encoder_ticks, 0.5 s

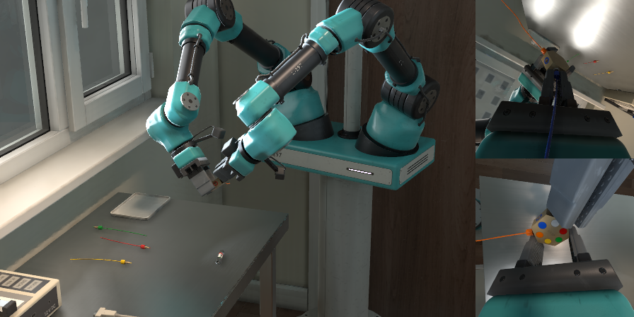R joints -12 55 75 26 49 -125, 711 -7 897, -1 64 -77, 87 39 32, 45. L joints -9 51 76 37 54 -76, 705 34 943, 0 -76 -65, 89 30 -35, 8. Camera 2128 1088 1611, -77 -55 -34, -57 82 -2
1906,2673,2905,2345,2603,629,45,1946,2625,2912,2464,2665,1188,8

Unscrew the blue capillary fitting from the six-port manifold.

1906,2674,2905,2344,2602,631,35,1957,2638,2894,2463,2675,1872,0
